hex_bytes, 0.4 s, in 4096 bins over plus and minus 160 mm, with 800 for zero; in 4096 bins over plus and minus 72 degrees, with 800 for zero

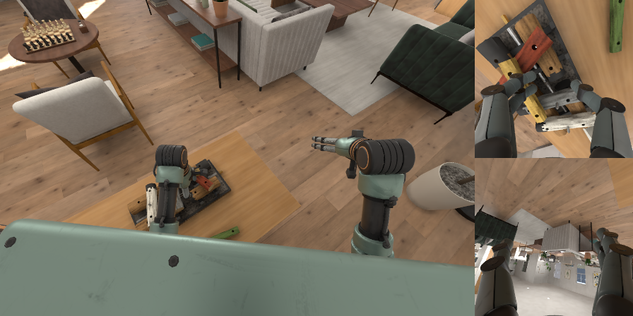R 333 468 333, 19 72 66, -98 16 11, 126, tips 0 -75 146, 12 74 147, -12 74 147. L -181 673 258, 1 100 0, 5 0 -100, 54, tips 0 36 145, 12 -35 146, -12 -35 147. Base. Camera 847, 1 86 50, 100 -1 0

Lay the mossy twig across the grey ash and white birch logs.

81F7908187F97FD8070008008008008008008008008008008598167E68027F68009298008008008008008008008008006E64DF896
